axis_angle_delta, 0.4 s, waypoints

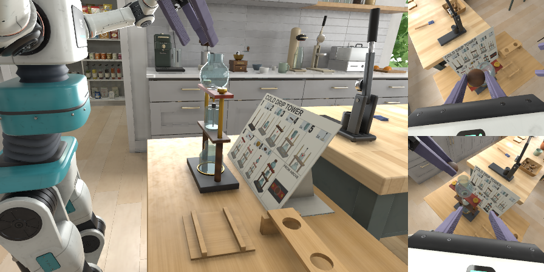R 421 -194 453, 53 32 -79, 52 -86 0, 80. L 503 -7 456, 46 -28 -84, -53 -85 0, 52. Base. Camera 245 -810 448, 29 89 -35, 95 -30 3

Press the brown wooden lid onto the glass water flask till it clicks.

right position: 0.0 0.0 0.0; rotation: 0.84 0.24 0.49 0.1
left position: 0.9 -4.4 -1.1; rotation: -0.41 -0.59 -0.70 1.1; gripper: 4.2
base: 0.0 0.0 0.0
